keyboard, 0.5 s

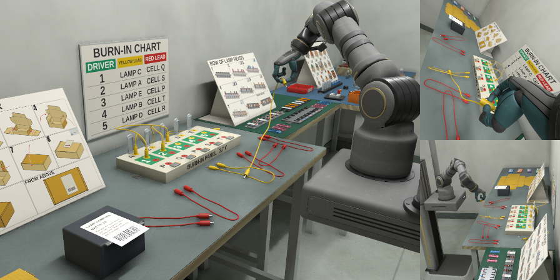R 249 249 1335, 1 100 -2, -98 0 -18, 2, tips 15 28 90, 15 47 92, 5 38 53. Base. Camera 499, 1 32 95, 100 -2 0

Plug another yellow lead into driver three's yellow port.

> d7 w14 q1 x2 thumb -1 -4 2 index -1 3 2
